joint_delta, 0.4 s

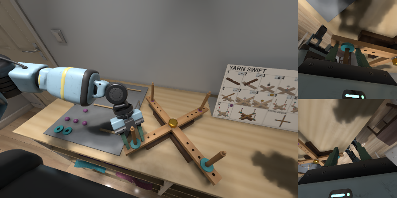R joints 120 76 -71 109 113 -111 -93, 392 -393 230, -16 18 -97, -73 -68 0, 56. L joints 131 44 -113 120 122 -62 105, 356 116 89, -36 -35 -86, 69 -72 0, 53. Torso joints 399. Base. Head 14 43. Camera 197 20 488, 71 17 -68, 24 -97 0

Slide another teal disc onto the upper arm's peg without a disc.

R500500500501500500502500 L523555513500523463495500 B500500500 E499499
